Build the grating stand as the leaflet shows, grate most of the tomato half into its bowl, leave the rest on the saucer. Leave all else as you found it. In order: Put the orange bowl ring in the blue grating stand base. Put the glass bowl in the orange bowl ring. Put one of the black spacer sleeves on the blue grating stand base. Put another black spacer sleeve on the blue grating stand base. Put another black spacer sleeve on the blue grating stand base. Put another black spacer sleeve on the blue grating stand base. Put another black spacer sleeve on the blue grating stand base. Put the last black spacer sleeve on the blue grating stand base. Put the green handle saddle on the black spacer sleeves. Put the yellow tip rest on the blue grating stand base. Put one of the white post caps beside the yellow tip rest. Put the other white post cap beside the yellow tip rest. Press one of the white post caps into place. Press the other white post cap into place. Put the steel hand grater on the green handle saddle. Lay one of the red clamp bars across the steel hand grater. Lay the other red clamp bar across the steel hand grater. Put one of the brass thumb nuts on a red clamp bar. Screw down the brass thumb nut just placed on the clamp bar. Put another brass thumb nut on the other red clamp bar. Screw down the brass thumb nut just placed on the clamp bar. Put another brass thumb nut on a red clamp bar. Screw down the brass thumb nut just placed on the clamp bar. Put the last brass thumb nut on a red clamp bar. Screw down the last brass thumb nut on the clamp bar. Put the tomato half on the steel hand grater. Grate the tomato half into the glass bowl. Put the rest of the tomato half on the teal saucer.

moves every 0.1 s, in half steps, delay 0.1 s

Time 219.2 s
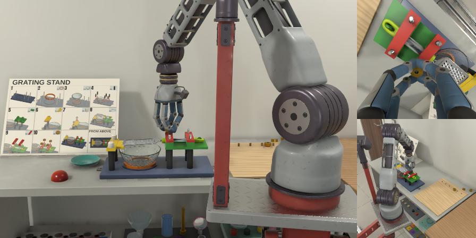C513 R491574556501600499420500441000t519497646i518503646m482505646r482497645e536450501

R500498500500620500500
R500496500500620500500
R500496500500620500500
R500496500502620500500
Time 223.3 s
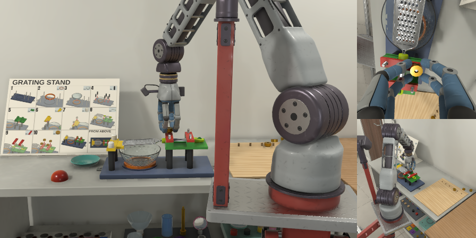C513 R491573556501600500465500594016t518484646i518516647m482516647r482484646e536450500

R500500500498378500500
R500500500498378500500
R500502500500378500500
R500500500500378500500
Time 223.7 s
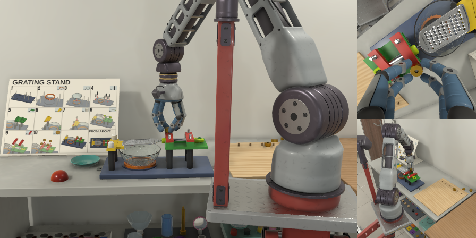C513 R491573556501600499406501535016t518484646i518516647m482516647r482484646e536450501

R500500500500378500500
R500500500500380500500
R500500500500380500500
R500500500500378500500
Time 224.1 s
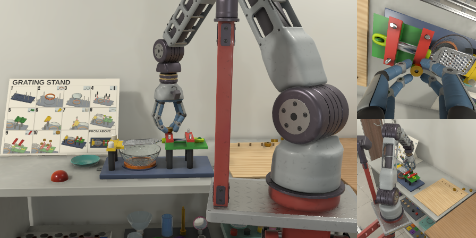C513 R491573556501600500412500453016t518484646i518516647m482516647r482484646e536450501

R500500500500378500500
R500500500500378500500
R500500500500378500500
R500500500500378500500
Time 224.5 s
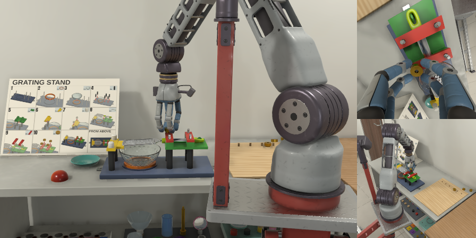C513 R491573556501600500476500403016t518484646i518516647m482516647r482484646e536450501

R500500500500386500500
R500500500500426500500
R500500500500468500500
hold
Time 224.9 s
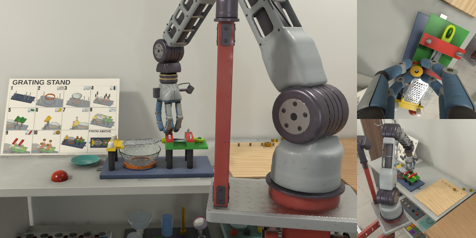C513 R491573556501600500548499412016t518484646i518516647m482516647r482484646e536450501

hold
R500500500500502500500t500501500i500498500m500498500r500501500
R500500500500504500500t500505500i500495500m500495500r500504500
hold
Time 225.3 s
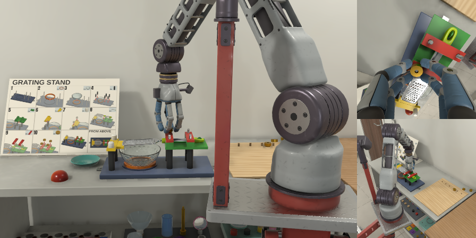C513 R491573556501600500550499413015t518484646i518516647m482515647r482484646e536450501

R500500500500504500500t500505500i500495500m500495500r500504500
Rt500505500i500495500m500495500r500505500
R500500500500510500500t500505500i500495500m500495500
R500500500500548500500t500505500i500495500m500500499r500505500
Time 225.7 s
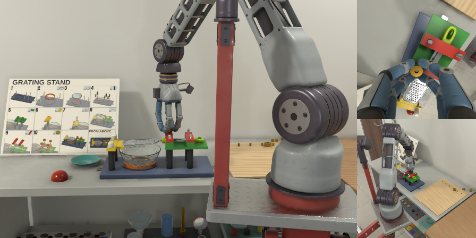C513 R491573556501600500546499411002t518491647i518509647m482510647r482490646e536450501

R500500500500592500500t500505500i500495500m500501499r500505500
R500500500500616500500i500499500r500505500
R500500500500622500500t500504498i500495498m500495499r500503499
R500500498500622500500t500509495i500488494m500487495r500509495
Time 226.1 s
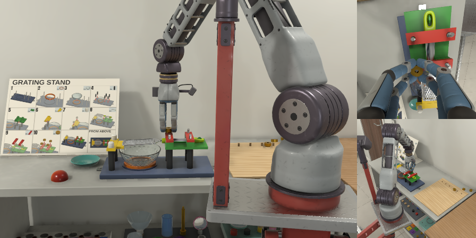C513 R491573556501600500487500401000t518493648i518507647m482511646r482494647e536450501

R500500498500622500500t500513493i500481490m500481492r500515491
R500500500500622500500t500514493i500481490m500482492r500517491
R500500500500622500500m500483492r500516492
R500500500500622500500
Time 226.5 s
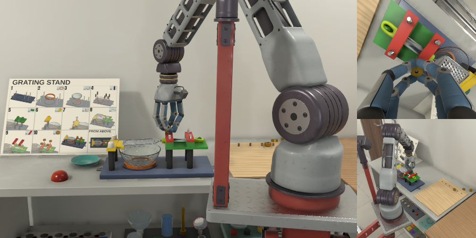C513 R491574556501600500417500444000t519494647i518505646m482506645r482495645e536450501

R500500500500620500500
R500500500500620500500
R500500500500622500500
R500500500500622500500
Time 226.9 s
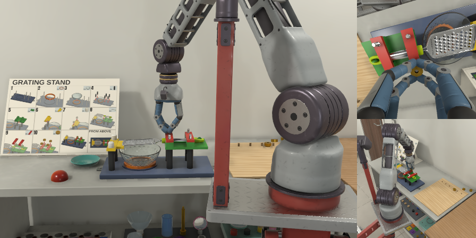C513 R491574556501600500403501524000t519494647i518505646m482506645r482495645e536450501

R500500500500622500500
R500500500500622500500
R500500500500622500500
R500500500500622500500
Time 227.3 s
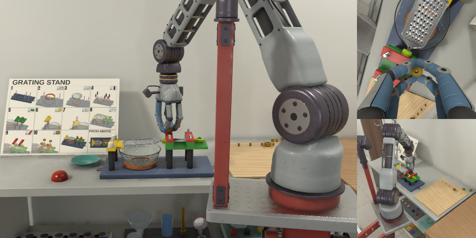C513 R491574556501600500454501589000t519494647i518505646m482506645r482495645e536450501

R500500500500622500500
R500500500500622500500
R500500500500622500500
R500500500500622500500
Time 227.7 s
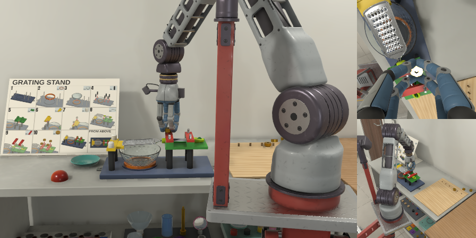C513 R491574556500600499546500589000t519494647i518505646m482506645r482495645e536450501

R500500500500620500500
R500500500500620500500
R500500500500622500500
R500500500500622498500
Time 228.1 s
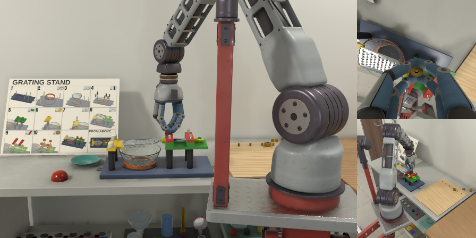C513 R491574556500600499594500535000t519494647i518505646m482506645r482495645e536450501

R500500500500622498500
R500500500500622500500
R500500500500614500500
R500500500500574500500
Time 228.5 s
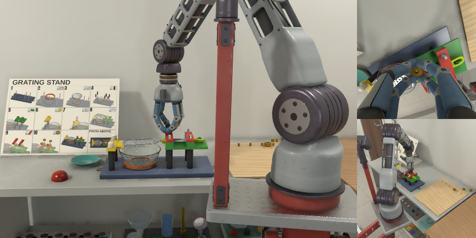C513 R491574556500600500588500453000t519494647i518505646m482506645r482495646e536450501

R500500500500532500500t500511494i500484492m500486493r500513493
Rt500510496i500487494m500489495r500511495
hold
hold
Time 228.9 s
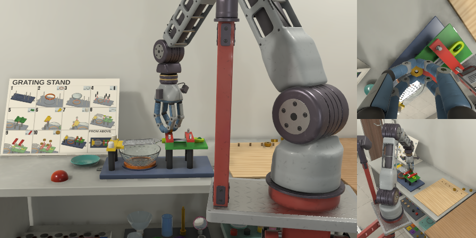C513 R491574556500600500575500434000t519494647i518506647m482506646r482495646e536450501

R500500500500498500500t500508496i500489495m500490496r500509496
R500500500500490500500t500501498i500497497m500498498r500501498
R500500500500450500500t499493499i500507499m500506500r500493500
R500500500500408500500t499490500i500510500m500509501r500490501
R500500500500384500500i500509501m500510502r500491502
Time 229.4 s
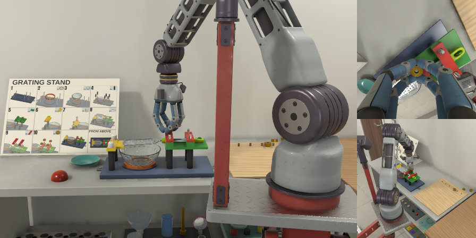C513 R491574556500600500592499461005t518489646i518511646m482510645r482490646e536450501

R500500500500380500500t500493501m500509502r500494501
R500500500500378500500t500498500m500504500
R500500500500378500500m500501500
R500500500500378500500m500499500
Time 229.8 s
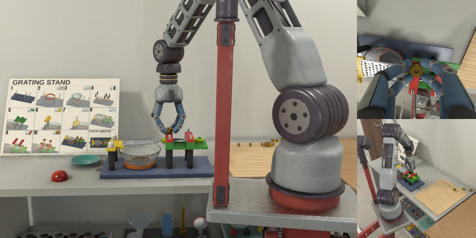C513 R491574556501600500590500543017t518483647i518516647m482517647r482484647e536450501

R500500500500378500500
R500500500500378500500m500499500
R500500500500378500500
R500500500500378500500
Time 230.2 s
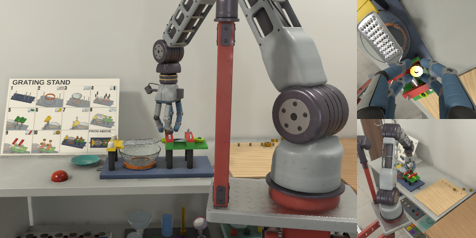C513 R491574556501600500538500593017t518484647i518516647m482517647r482484647e536450501

R500500500500378500500
R500500500500378500500
R500500500500378500500
R500500500498378500500
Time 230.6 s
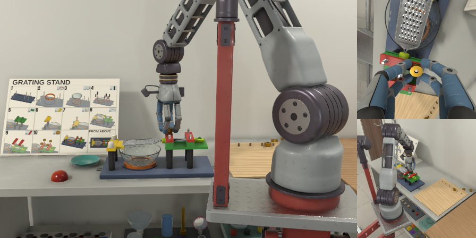C513 R491574556501600500446500584017t518484647i518516647m482516647r482484647e536450501

R500500500498378500500
R500500500500378500500
R500500500500378500500
R500500500500378500500
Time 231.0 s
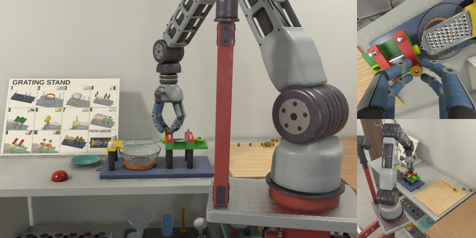C513 R491574556501600500403501525017t518484647i518516647m482516647r482484647e536450501

R500500500500380500500
R500500500500380500500
R500500500500378500500
R500500500500378500500
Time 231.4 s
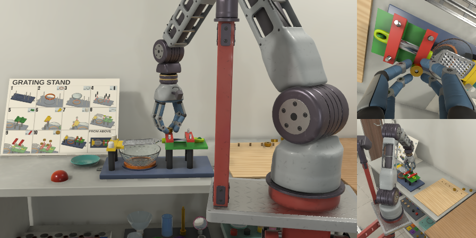C513 R491574556501600500417500445017t518484647i518516647m482516647r482484647e536450501

R500500500500378500500
R500500500500378500500
R500500500500378500500
R500500500500378500500
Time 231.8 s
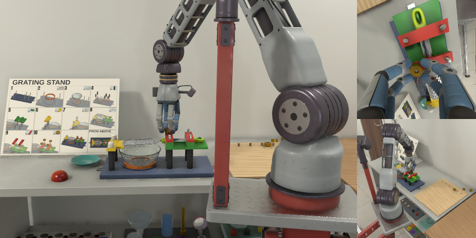C513 R491574556501600500487500401017t518484647i518516647m482516647r482484647e536450501

R500500500500386500500
R500500500500426500500
R500500500500468500500
R500500500
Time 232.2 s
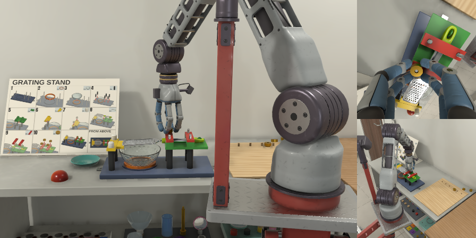C513 R491574556501600500549499413017t518484647i518516647m482516647r482484647e536450501

hold
hold
R500500500500502500500t500503500i500496500m500496500r500504500
R500500500500504500500t500505500i500494500m500495500r500505500
Rm500495500r500505500
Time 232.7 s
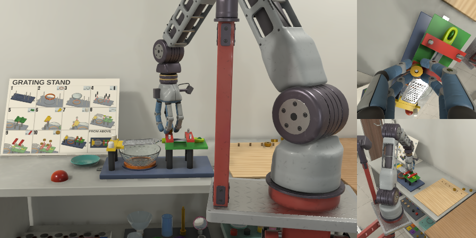C513 R491574556501600500550499413016t518484647i518516647m482516647r482484647e536450501

R500500500500504500500t500505500i500494500m500494500r500506500
Rt500505500i500494500m500494500r500506500
R500500500500510500500t500505500i500494500m500494500r500506500
R500500500500548500500t500501499i500498499m500498499r500503499
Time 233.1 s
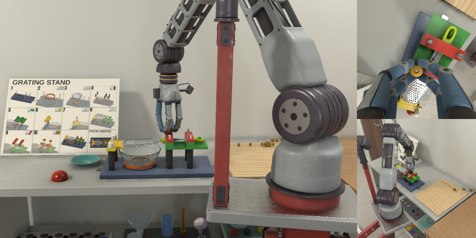C513 R491574556501600500547499412004t518490647i518509647m482510647r482490647e536450501

R500500500500592500500t500505497i500492496m500492496r500508496
R500502500500616500500t500509495i500486492m500486492r500513492
R500500500500620500500t500513494i500481490m500481490r500518490
R500500500500622500500i500484492m500483492r500516492
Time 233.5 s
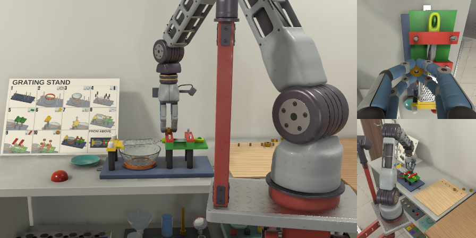C513 R491574556501600500497500400000t518493645i518504645m482506645r482495645e536450501

R500498500500622500500
R500498500500622500500r500513494
R500498500500622500500
R502498500500622500500
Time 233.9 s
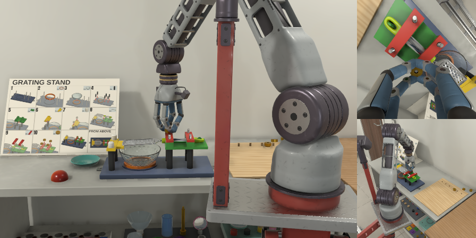C513 R491574556500600500423500436000t519495645i518502645m482504645r482498644e536450501

R502498500500622500500
R502498500500622500500
R500498500500620500500
R500498500500620500500r500513493
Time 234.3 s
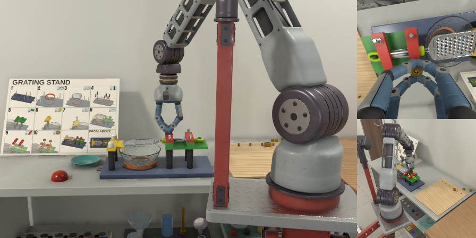C513 R491574556500600500401500515000t519496645i518502645m482504645r482498645e536450501

R500498500500622500500
R502498500500622500500
R502498500500622500500
R500498500500622500500
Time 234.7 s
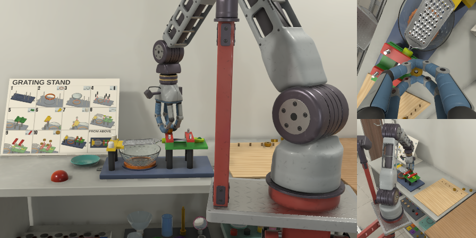C513 R491574556501600500445500584000t519495645i518502645m482504645r482498645e536450501

R500498498500622500500
R500498498500622500500
R500498500500622500500
R500498500500622500500
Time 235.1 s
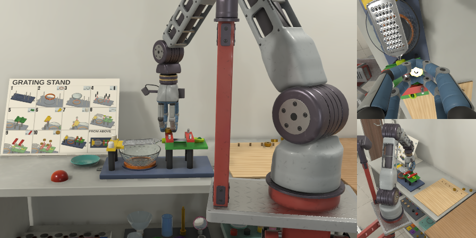C513 R491574556501600500537500593000t519496645i518502645m482504645r482498645e536450501

R500498500500622500500
R500498500500622500500
R500498500500620500500
R500498500502620500500
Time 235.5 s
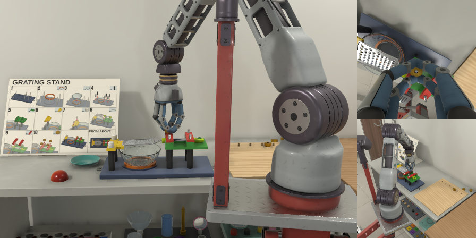C513 R491574556501600499594499534000t519495645i518502645m482504645r482498645e536450501

R500496500502622500500
R500496500500622500500
R500498500500614500500
R500498500500574500500
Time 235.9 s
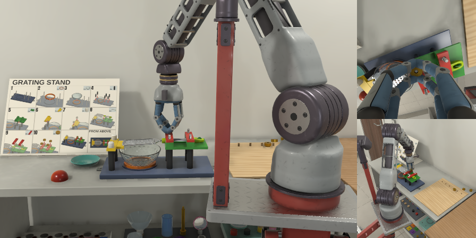C513 R491574556501600500593499462000t519495645i518502645m482504645r482498645e536450501

R500496500500532500500
Rt499505498i500491496m500490495r500508496
hold
hold
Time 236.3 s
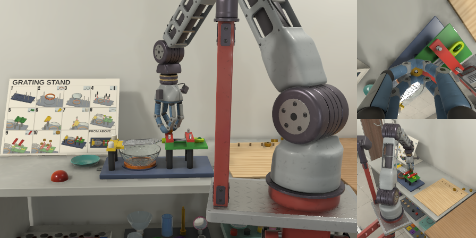C513 R491574556501600499575499434000t519495645i518502645m482504645r482497645e536450501

Rt499506497
hold
R500496502
R500494502
hold
Rt500507497i500489494m500487494r500511495
Rt500509496i500487493m500486493r500513493
Rt499510495i500486492m500484492r500515492
Rt499508496i500488493m500486493r500512493
R500496502500498500500t499500498i500498497m500496497r500502497
R500496500500472500500t499492501i500510501m500508501r500491501
R500496500500426500500t499489502i500514502m500511501r500487502
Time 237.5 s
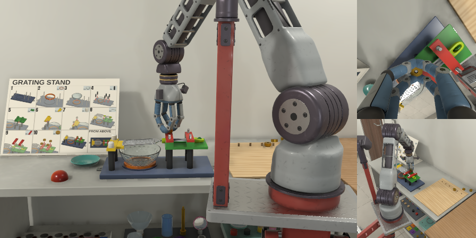C513 R491574556501600499576499435000t519495645i518503645m482505645r482496645e536450501

R500494500500392500500t499488502i500514502m500513501r500487502
R500498500500378500500t500493501i500511501m500511501r500489501
R500500500500376502500t500498500i500504500m500504500r500496500
R500502500500376502500i500500499m500500501r500501500
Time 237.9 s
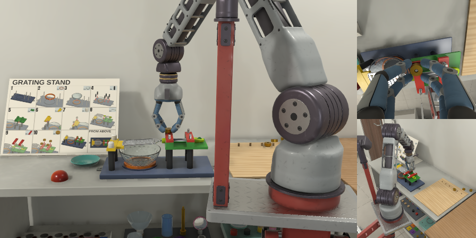C513 R491573556501600500600499503019t518483647i518517647m482518646r482482647e536450501

R500502500500376500500t500501500i500498500m500498500r500502500
R500502500500376500500
R500500500500376500500
R500500500500376500500
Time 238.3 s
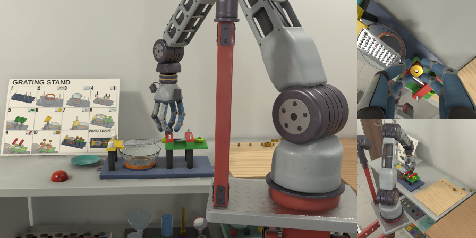C513 R491573556500600500563500578017t518484647i518516647m482517647r482484647e536450501

R500500500500376500500
R500500500500376500500
R500500500500376500500
R500500500500376500500
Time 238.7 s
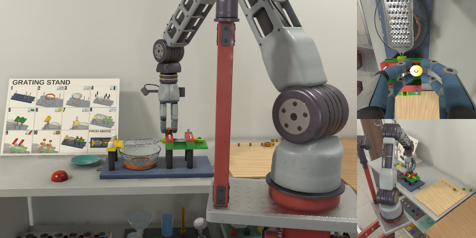C513 R491573556501600500481500598016t518484647i518516647m482517647r482484647e536450501

R500500500500376500500
R500500500500376500500
R500500500500374500500
R500500500500374500500
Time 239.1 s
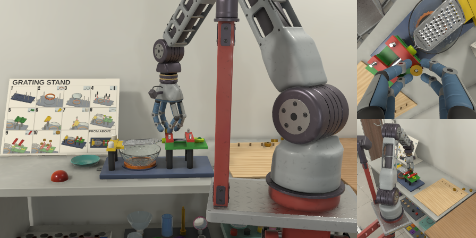C513 R491573556500600500413500550016t518484647i518516647m482517647r482484647e536450501

R500500500500376500500
R500500500500376500500
R500500500500376500500
R500500500500376500500
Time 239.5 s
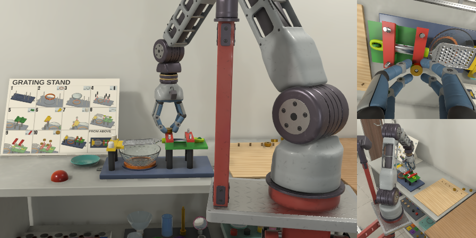C513 R491573556500600500406500465016t518484647i518516647m482517647r482484647e536450501

R500500500500376500500
R500500500500376500500
R500500500500402500500
R500500500500448500500
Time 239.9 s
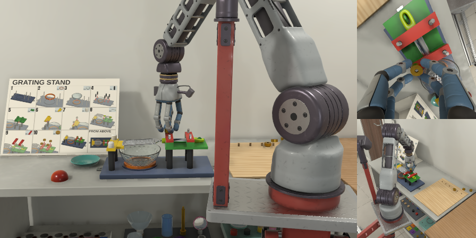C513 R491573556500600499470500405016t518484647i518516647m482517647r482484647e536450501

hold
hold
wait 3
R500502500
hold
